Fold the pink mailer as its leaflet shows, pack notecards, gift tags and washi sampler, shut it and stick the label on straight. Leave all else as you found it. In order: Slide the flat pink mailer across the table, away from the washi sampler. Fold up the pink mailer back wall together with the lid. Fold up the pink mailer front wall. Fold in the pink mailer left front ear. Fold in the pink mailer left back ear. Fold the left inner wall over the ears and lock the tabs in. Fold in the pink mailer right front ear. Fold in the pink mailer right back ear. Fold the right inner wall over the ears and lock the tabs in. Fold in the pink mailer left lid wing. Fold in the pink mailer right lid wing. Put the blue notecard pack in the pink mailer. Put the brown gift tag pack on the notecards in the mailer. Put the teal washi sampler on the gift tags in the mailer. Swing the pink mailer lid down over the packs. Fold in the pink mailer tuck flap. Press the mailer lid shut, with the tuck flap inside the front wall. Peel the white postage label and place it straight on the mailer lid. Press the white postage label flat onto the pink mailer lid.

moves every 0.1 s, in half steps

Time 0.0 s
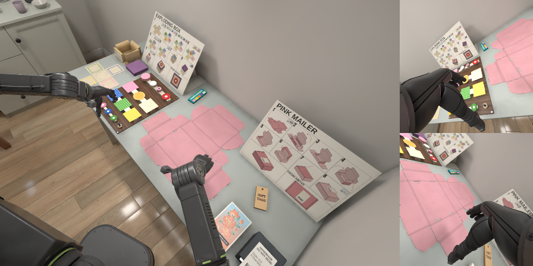C555 R505668321500600500543500591080t513490603i518589604m503590605r489590602l476588586e512632226 L415656383500600500457500410080t513510603i518411604m503410605r489410602l476412586e329609349

R498498498 L498498498
R498496498 L498496498
R498490498e500490502 L498490500e502492500
R498478500e500478502 L498480500e502482502
R498466500e500466502 L496468500e502468502
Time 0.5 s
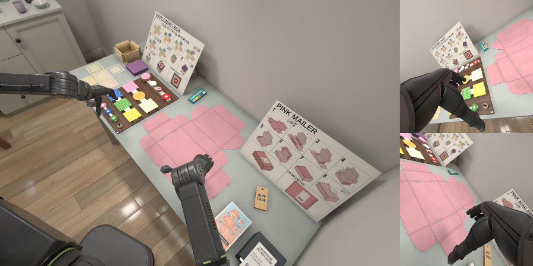C555 R505667321500600500543500590080t513490603i518589604m503590605r489590602l476588586e512631226 L415655383500600500457500410080t513510603i518411604m503410605r489410602l476412586e329608349

R496456500e500454502 L496456498e502458502
R496446498e500448502 L496446498e502450500
R496436498e500444502 L498436498e502446500
R498432498e500442504 L498434498e502444500
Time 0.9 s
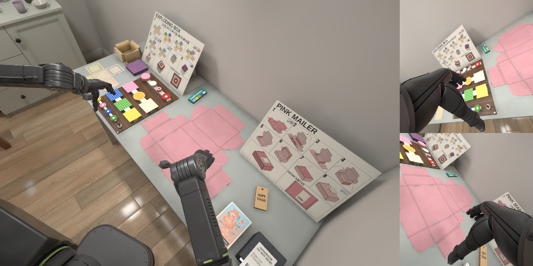C555 R505658321500600500543500590080t513490603i518589604m503590605r489590602l476588586e512623226 L415647383500600500457500410080t513510603i518411604m503410605r489410602l476412586e329600349

R498434500e500440504 L498436498e502444500
R498440500e500442504 L498440498e502444500
R498444500e500442502 L498442500e502446500
R498448498e500446502 L498446500e502448500
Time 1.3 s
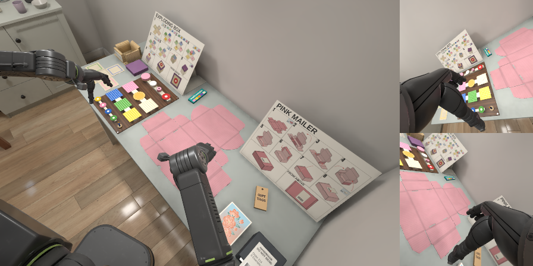C555 R505648321500600500543500590080t513490603i518589604m503590605r489590602l476588586e512614226 L415636383500600500457500410080t513510603i518411604m503410605r489410602l476412586e329590349

R498450498e500448502 L498450500e502450502
R496446498e500446502 L498448498e502448502
R496444498e500444502 L496446498e502446502
R496440500e500442502 L496442498e500444500
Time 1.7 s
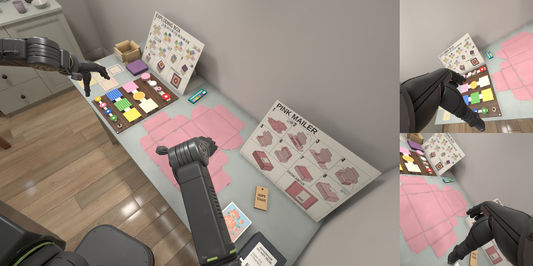C555 R505639321500600500543500591080t513490603i518589604m503590605r489590602l476588586e512605226 L415628383500600500457500410080t513510603i518411604m503410605r489410602l476412586e329581349

R498444498e500444502 L496444498e502446500
R498446500e500446502 L498446498e502448500
R498450498e500448502 L498450498e502450502
R498446500e500446502 L498448500e502448502
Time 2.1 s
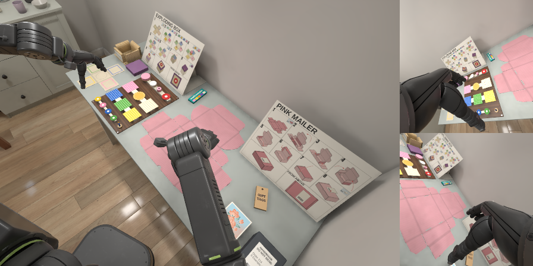C555 R505630321500600500543500591080t513490603i518589604m503590605r489590602l476588586e512596226 L415618383500600500457500410080t513510603i518411604m503410605r489410602l476412586e329572349

R498444498e500444502 L498446500e502448502
R496444498e500444502 L496444500e502446500
R496444498e500446502 L496444498e502448500
R496446498e500446504 L496446498e502450500
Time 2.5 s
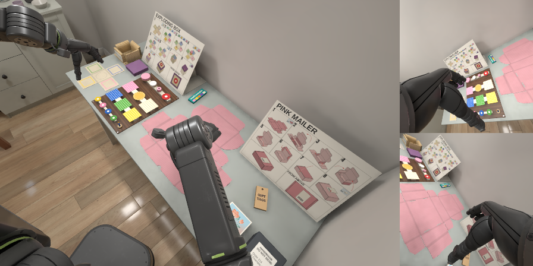C555 R505621321500600500543500590080t513490603i518589604m503590605r489590602l476588586e512587226 L415609383500600500457500410080t513510603i518411604m503410605r489410602l476412586e329563349

R498448500e500448504 L498450498e502452502
R498450500e500448504 L498450498e502450502
R498448500e500446502 L498448498e502448502
R498444498e500444502 L496444498e502446500
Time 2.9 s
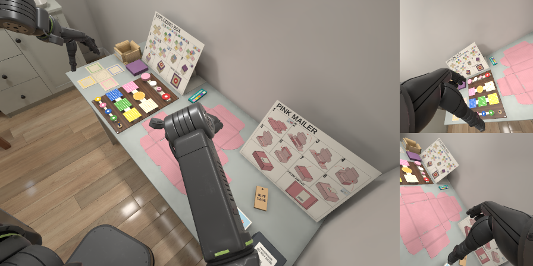C555 R505613321500600500543500591080t513490603i518589604m503590605r489590602l476588586e512578226 L415601383500600500457500410080t513510603i518411604m503410605r489410602l476412586e329555349

R496444498e500446502 L496446498e502448500
R496450498e500448502 L496452498e502452502
R496462498e502452502 L498462500e502454504
R498474498e502464502 L498474500e502468504
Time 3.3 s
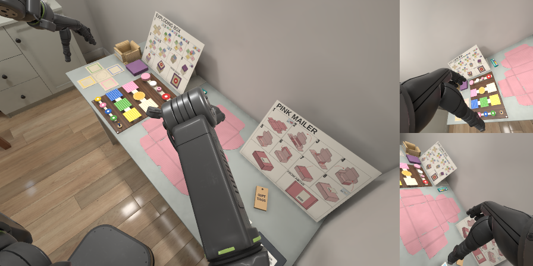C555 R505604321500600500543500591080t513490603i518589604m503590605r489590602l476588586e512570226 L415593383500600500457500410080t513510603i518411604m503410605r489410602l476412586e329546349

hold
hold
hold
R496496500
R492500501502502504500 L496496498
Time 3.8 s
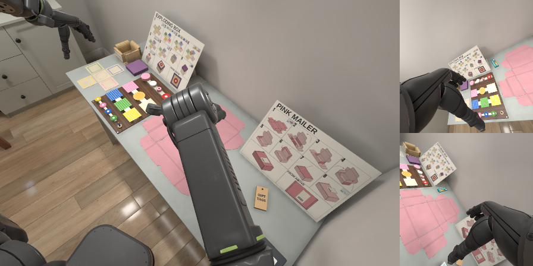C555 R505603321500600500543500590080t513490603i518589604m503590605r489590602l476588586e512567226 L415591383500600500457500410080t513510603i518411604m503410605r489410602l476412586e329544349

R483508511503504514500
R468520524508508533500
R451532539511514553500
R434542554515524575500e508516533
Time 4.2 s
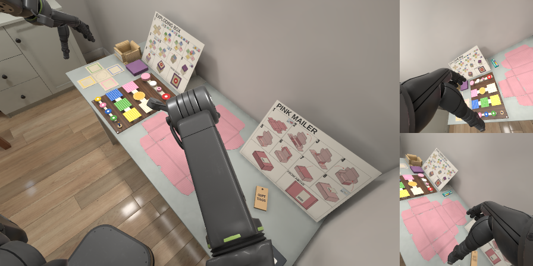C555 R499607325480598504547506588080t513490603i518589604m503590605r489590602l476588586e512567228 L415591383500600500457500410080t513510603i518411604m503410605r489410602l476412586e329544349

R424546567516536595500e509524543
R419546577515548613500e511536545
R426544585512560627500e511544551
R442542590509574639500e509554551
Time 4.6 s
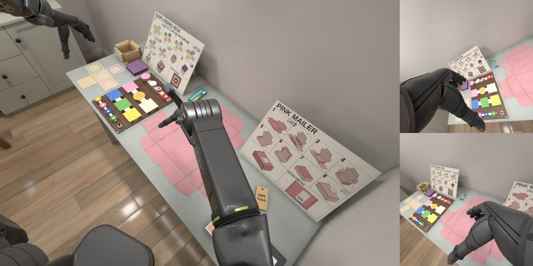C555 R484614339428566523557535575080t513490603i518589604m503590605r489590602l476588586e514572235 L415591383500600500457500410080t513510603i518411604m503410605r489410602l476412586e329544349

R468542592505586647500e509568545
R500550590498596650500e503574540
R535564580492602650500e500582536
R564584564489604644500
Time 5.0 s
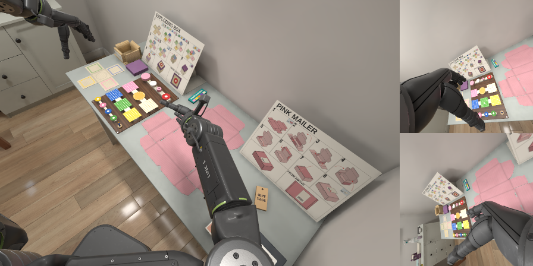C555 R484620356424499565538581545080t513490603i518589604m503590605r489590602l476588586e515583242 L415591383500600500457500410080t513510603i518411604m503410605r489410602l476412586e329544349

R581602543488604631500
R591614520486600617500
R588618500486590599500
R577608485487576579500
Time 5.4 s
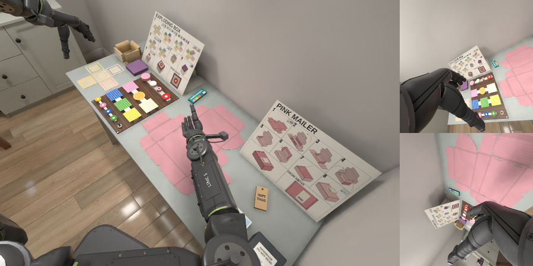C555 R500638361481473594496596527080t513490603i518589604m503590605r489590602l476588586e513597244 L415591383500600500457500410080t513510603i518411604m503410605r489410602l476412586e329543349

R559590480490560559500
R539562482494540538500
R521534489497522520500
hold
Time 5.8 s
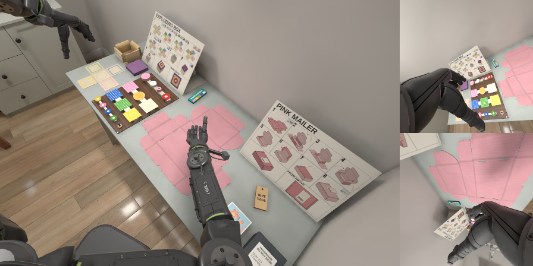C555 R508648359508475596481595526080t513490603i518589604m503590605r489590602l476588586e512603244 L415591383500600500457500410080t513510603i518411604m503410605r489410602l476412586e329543349

hold
R498498498
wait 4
R496496498
R494496498
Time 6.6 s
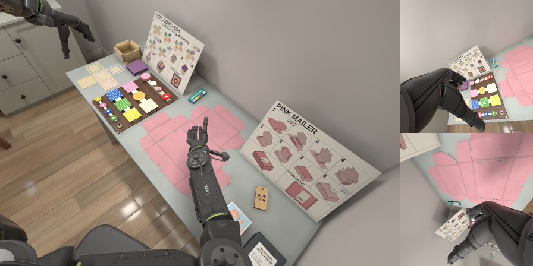C555 R508648359509475596481595526080t513490603i518589604m503590605r489590602l476588586e512603244 L415591383500600500457500410080t513510603i518411604m503410605r489410602l476412586e329543349

hold
hold
R498498498
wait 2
R498496500500502502500
R493490510503506508500
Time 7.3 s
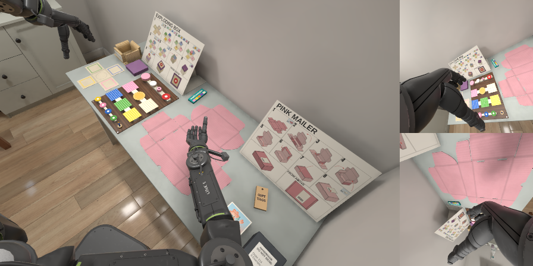C555 R508648358510475596480595526080t513490603i518589604m503590605r489590602l476588586e512603244 L415591383500600500457500410080t513510603i518411604m503410605r489410602l476412586e329543349

R486480527510516525500
R477468549519530549500
R470462564527546576500
R468460568534560602500
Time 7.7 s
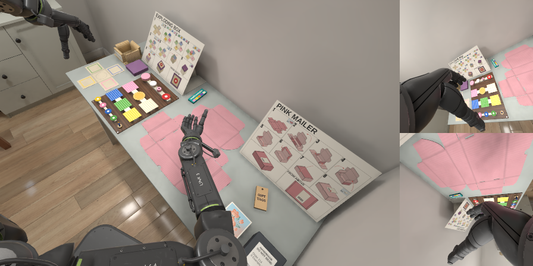C555 R506643367535472589460582541080t513490603i518589604m503590605r489590602l476588586e510607248 L415591383500600500457500410080t513510603i518411604m503410605r489410602l476412586e329543349

R468474560538572629500
R473496542536584651500e436608554
R477530515533594668500e419620545
R479568485527604680500e404626532
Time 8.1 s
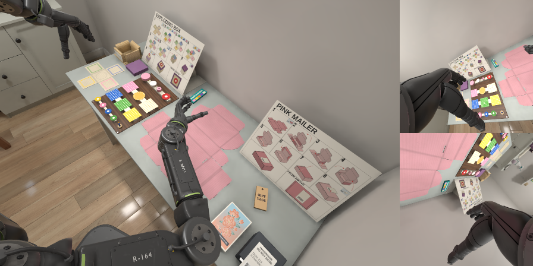C555 R503644373582512557442523578080t513490603i518589604m503590605r489590602l476588586e501623257 L415591383500600500457500410080t513510603i518411604m503410605r489410602l476412586e329544349

R473600454518610684500e393620519
R462624431511610679500e385612507
R451632415501606666500e386600495
R444626408495598646500e393582487
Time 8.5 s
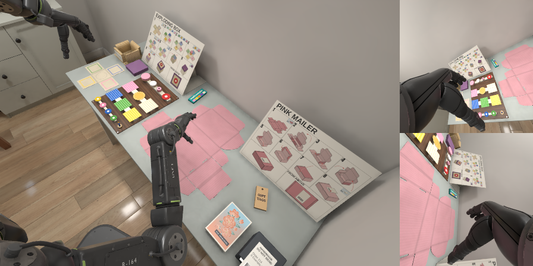C555 R496667360549586513501485599080t513490603i518589604m503590605r489590602l476588586e483642259 L415591383500600500457500410080t513510603i518411604m503410605r489410602l476412586e329544349

R444608410488586621500e407564484
R449582425486566591500e427546487
R461554445488546561500
R478528471
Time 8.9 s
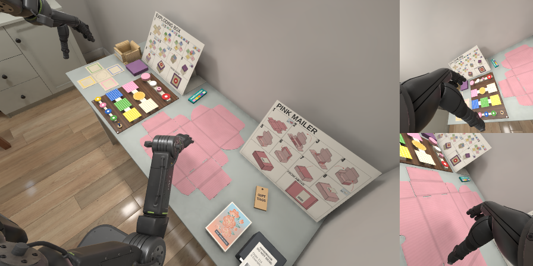C555 R487681348501600496540503591080t513490603i518589604m503590605r489590602l476588586e470651255 L415591383500600500457500410080t513510603i518411604m503410605r489410602l476412586e329544349

R491510487497510514500
hold
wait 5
R500500496
hold
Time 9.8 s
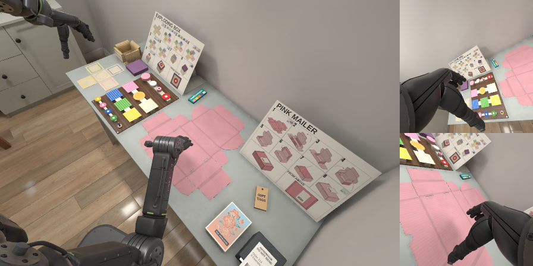C555 R486681347497600495542505590080t513490603i518589604m503590605r489590602l476588586e469652255 L415591383500600500457500410080t513510603i518411604m503410605r489410602l476412586e329544349

hold
R500498498
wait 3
L504502496500502500500
L512508493502508500500e511512511
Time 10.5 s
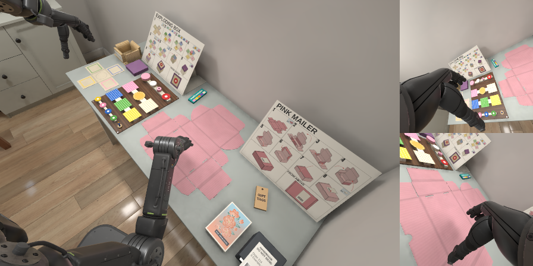C555 R487681347497600495542505590080t513490603i518589604m503590605r489590602l476588586e469652255 L415591383500600500457500410080t513510603i518411604m503410605r489410602l476412586e329544349

L525518490502514500500e517524517
L539526486504520502500e524540526
L551534481504526500500e532558532
L562542478504532498500e538576538
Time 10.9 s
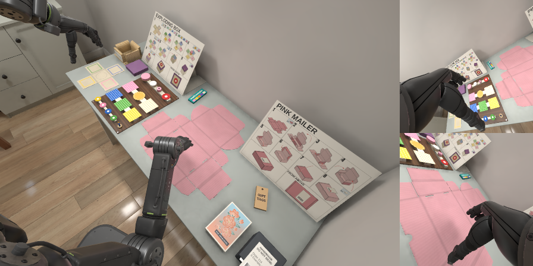C555 R487681347497600495542505590080t513490603i518589604m503590605r489590602l476588586e469652255 L420595382499600502448501414080t513510603i518411604m503410605r489410602l476412586e333549353

L570548474504536496500e540588539
L574552473505538492500e544608539
L574554473505536488500e544622533
L570558476505532484500e540642527
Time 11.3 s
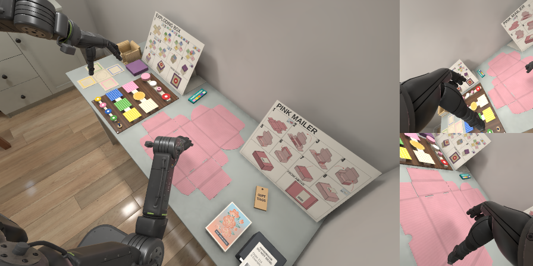C555 R487681347497600495542505590080t513490603i518589604m503590605r489590602l476588586e469651255 L433603378502600504431505427080t513510603i518411604m503410605r489410602l476412586e339565359

Re500500502 L561560486503526480500e535654516
L548562497503520478500e530668502
L531570512501512478500e519672487
L510580527501502480500e514680469
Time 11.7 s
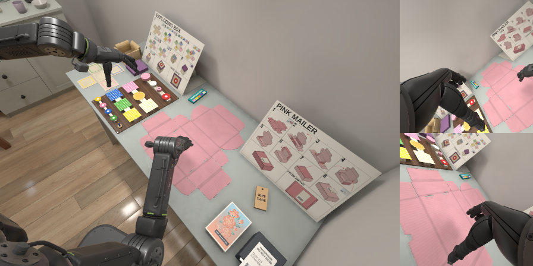C555 R487681347497600495542505590080t513490603i518589604m503590605r489590602l476588586e469651255 L443613377514599505423514437080t513510603i518411604m503410605r489410602l476412586e345591361

L487594541499492484500e503678452
L462608554497482488500e494672435
L436626560494476494500e485660423
L410642560494470502500e478648410
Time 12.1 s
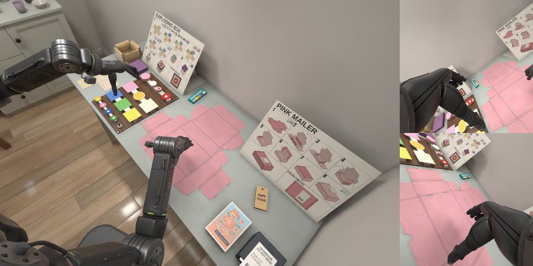C555 R487681347497600495542505590080t513490603i518589604m503590605r489590602l476588586e469651255 L439630385521598504429518432080t513510603i518411604m503410605r489410602l476412586e344620352

L388654555493466510500e472632402
L373660544493464516500e470614398
L364660529491466521500e468596400
L361652515490468523500e470578406
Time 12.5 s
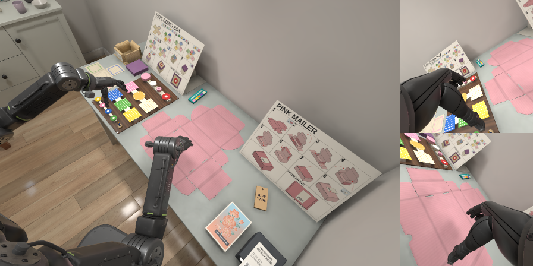C555 R487681347497600495542505590080t513490603i518589604m503590605r489590602l476588586e469651255 L419656393515599502442510419080t513510603i518411604m503410605r489410602l476412586e339640335

L368636502488472525500e471562414
L380616492490476523500e477548426
L401592488491482521500e482534441
L427564489495486516500e487522457
